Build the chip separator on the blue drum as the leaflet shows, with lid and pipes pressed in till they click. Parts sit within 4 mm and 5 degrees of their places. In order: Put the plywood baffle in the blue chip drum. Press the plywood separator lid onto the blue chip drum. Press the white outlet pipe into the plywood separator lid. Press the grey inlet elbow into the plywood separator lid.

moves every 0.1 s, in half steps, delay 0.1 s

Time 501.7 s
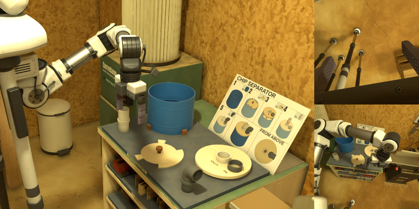C526 R489653538500600501563501422110e465613622

hold
B505498500
B517493500
B533487501
B545483501
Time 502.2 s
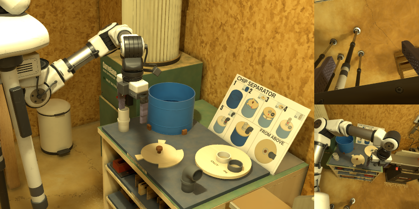C526 R492652539500600501563501422110e467613623

B550481501
B546482500
B535486500
B518493500
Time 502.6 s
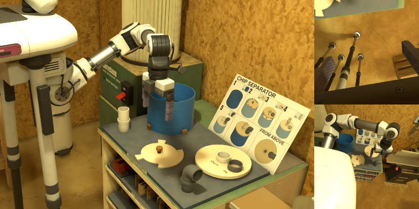C526 R513653546500600501563501423110e486613629

hold
hold
hold
hold
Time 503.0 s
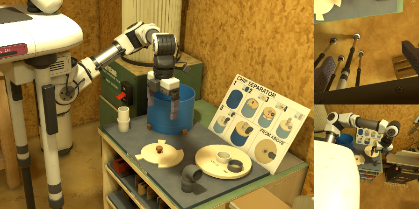C526 R515653547500600501563501423110e491613631

hold
hold
R500508516500498500460
R500522536500494500460
